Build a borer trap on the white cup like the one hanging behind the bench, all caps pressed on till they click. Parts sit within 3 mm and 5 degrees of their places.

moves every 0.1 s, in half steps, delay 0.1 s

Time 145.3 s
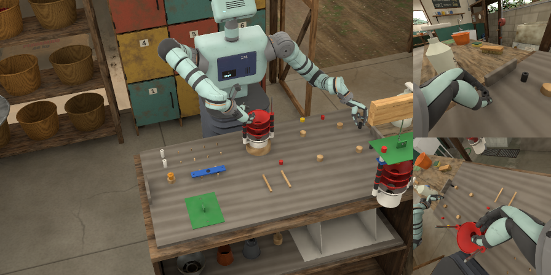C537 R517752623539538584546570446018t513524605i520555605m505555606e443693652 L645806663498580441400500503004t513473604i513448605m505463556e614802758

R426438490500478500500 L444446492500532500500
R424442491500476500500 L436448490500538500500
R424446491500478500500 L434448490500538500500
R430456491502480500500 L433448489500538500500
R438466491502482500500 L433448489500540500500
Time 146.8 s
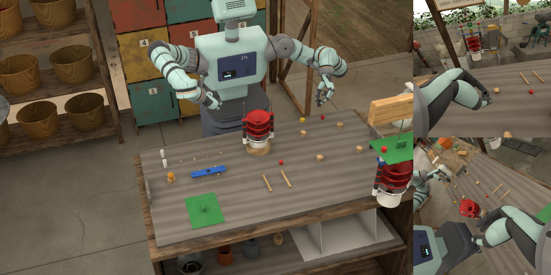C537 R485731618513538592560571462018t513524605i520555605m505555606e433695653 L593766654450581470449500586004t512473604i513449605m505463556e635777737

L431448487498540501500e501466430
L433448488500538502500e495466427
L434448486500538500500e490466423
L432448485500538500500e482468421
L429450487500538502500
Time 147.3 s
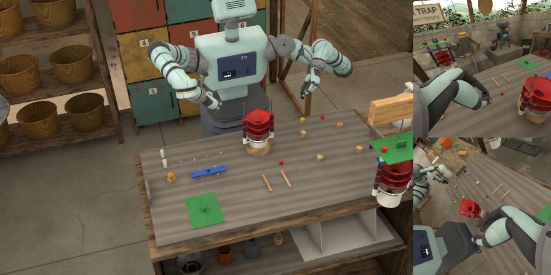C537 R485731618513538592560570462018t513524605i520555605m505555606e433695653 L575752650443581490484500599004t512473604i513449605m505463556e635766718

L429450487500538502500t501495499
L423454487500538502500e461476416
L417462486498536501500
L423484487498528501500
L436504490500518502500
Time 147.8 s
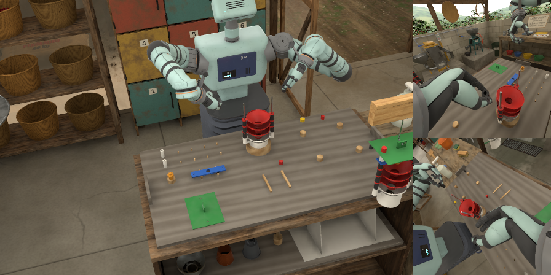C537 R485731618513538592560571462018t513524605i520555605m505555606e433695653 L554741647443581511519500598004t512472604i513448605m505463556e626758696

L460514496
L481514501500502500500
L495508503
Le493514496
L500498502
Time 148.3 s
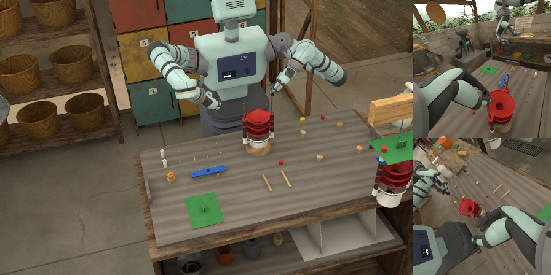C537 R485731618513538592560570462018t513524605i520555605m505555606e433695653 L545744645444581516528500596004t512472604i513448605m505463556e621760690

hold
hold
hold
R501498504
R503498505 L503498503
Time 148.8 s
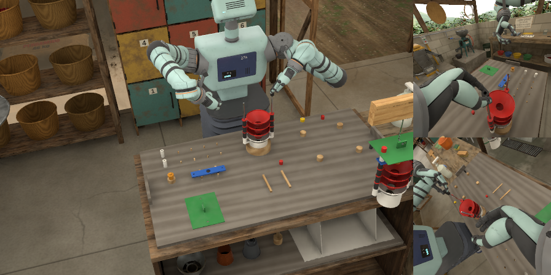C537 R485731618513538592560570462018t513524605i520555605m505555606e433695653 L544744645444581516528500596004t512472604i513448605m505463556e620761690

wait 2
R499496504
hold
L499498504
L497498505
L497500505t502495499
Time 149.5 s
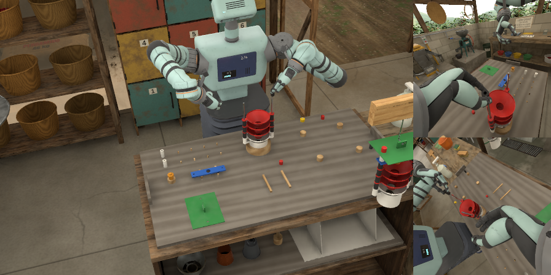C537 R485731618513538592560570462018t513524605i520555605m505555606e433695653 L545744645444581516528500596004t512472604i513448605m505463556e620761690

L499502504
L499506504
L499508504
L500508502
L500510502
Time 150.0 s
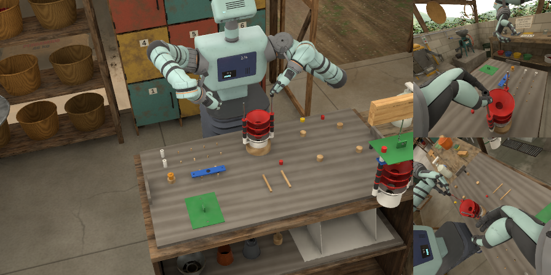C537 R485731618513538592560570462018t513524605i520555605m505555606e433695653 L544745646444581516528500596004t514472605i513448605m505463556e620762691

L500514502
L499520504
L499530504
L500544502
L500556502e487558519
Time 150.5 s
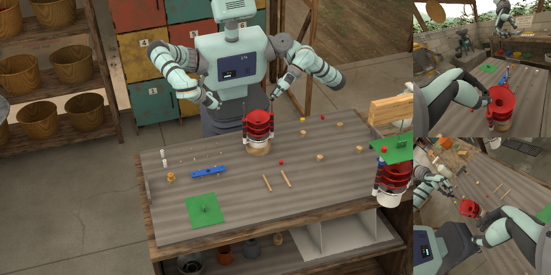C537 R485731618513538592560570462018t513524605i520555605m505555606e433695653 L544752646444581516528500596004t514472605i513448605m505463556e620767693

L500560502
L500550502
L500532502
L500516502t499495498
hold
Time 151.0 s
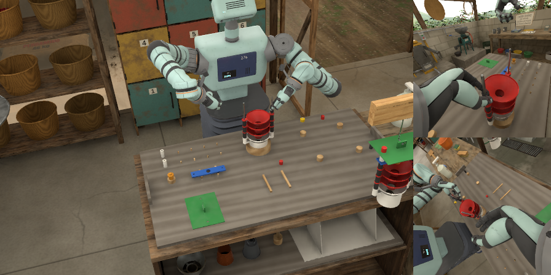C537 R486731618513538592560570462018t513524605i520555605m505555606e433695653 L544766645443581516528500596004t514472605i513448605m505463556e618779698

hold
hold
R506504499497502495500t500498500i500502500m500502500 L500498502t500497499i500503499
R515510498495504488500t500492500i500507500m500507500 Lt500499500i500501500
R524516494490508483500t500487500i500512500m500513500 Lt500501500i500499500
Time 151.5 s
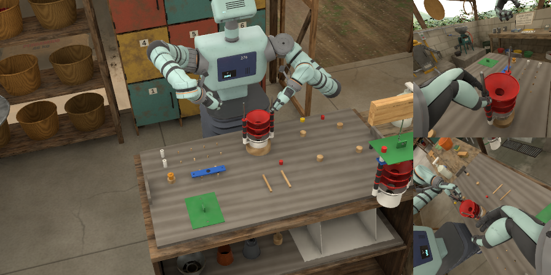C537 R486732618514539591561569461018t513524605i520555605m505555606e433695653 L544767645444581516528500596004t513473604i513448605m505463556e618780699

R529522491486512480500t500488500i500512500m500512500 L500496502t500501500i500499500
R536526488485514476500 L501494502t500502500i500498500
R540528487484516471500 L506494501t500502500i500497500
R540530487484518471500 L511492499t500505500i500494500m500500501
R540532487482518473500 L517488496t501507500i500494500m500501503
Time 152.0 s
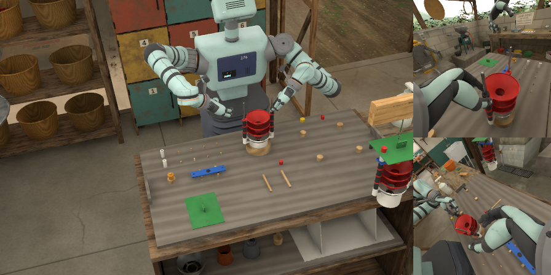C537 R496739614532544584569550447045t513511605i520569606m505569606e429698653 L545766645444581516528500596008t512475604i513446605m505463556e618780699

R536538486479518476500 L534484494498500500500t500506500e509494506
R529544482478520482500 L554486491497500495500m500500504e516490512
R515550481473520491500 L571500489498498483500m500499504e524480518
R503554480471522499500e491504502 L583516488497494470500e529478524
R495556480472522505500e499494504 L589524489494492466500e527482525
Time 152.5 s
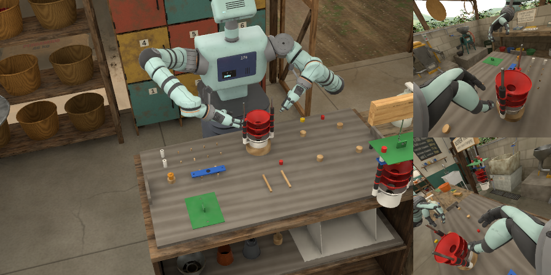C537 R505749609552550569566527430046t513510605i520569605m505569606e424702652 L555764643446583515527500596017t513482604i513440606m505464560e622776702

R492558482473522510500e505492503 L589528491495494464500e524486527
R492556482472522512500e508492500 L587530489495494464500e519490523
R490556481472520514500e509496498 L585530488495494464500e513496522
R486556480472520514500e507502496 L585530488493492463500e511502521
R483558484473520516500e504508493 L585530488493492463500e507506520
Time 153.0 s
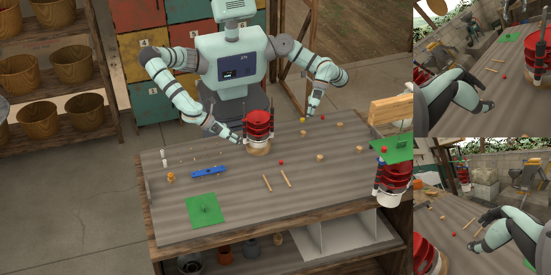C537 R503768602559571539548509413046t513510605i520569605m505569606e424700653 L583774639478597508520497598018t512482604i513440606m505463562e629773709

R473556493476518521500e503506495 L585532490495494464500e503512519
R465550502479514526500e504498499 L585532490495494464500e500516516
R456548510484510531500e512490501 L585534490495492462500e496520516
R453542515488508532500e518482502 L583536490493492461500
R451542517491508535500e516488500 L581540489493494463500
